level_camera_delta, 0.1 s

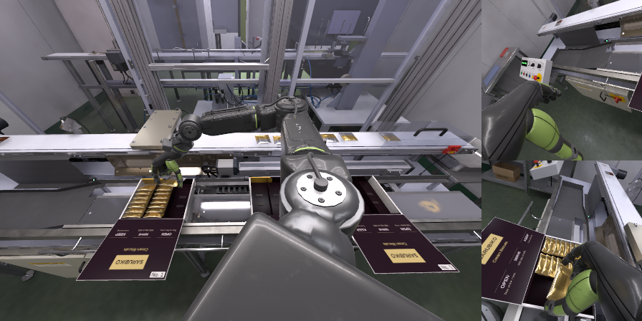R -252 454 341, 0 92 -39, -98 8 18, 46, tips 15 4 125, 14 86 125, 6 44 68, -10 41 61, -22 40 55. L -496 265 -52, 0 100 0, 83 0 -56, 96, tips 15 12 123, 21 -106 124, 4 -106 125, -13 -107 122, -28 -104 102. Base. Head -56 45. Camera 625, 0 71 71, 100 0 0

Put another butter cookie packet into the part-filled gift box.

R498535482487490505485t500505500i501496500m500500500r500500500l500500500 L500500500 B500500500 E501500
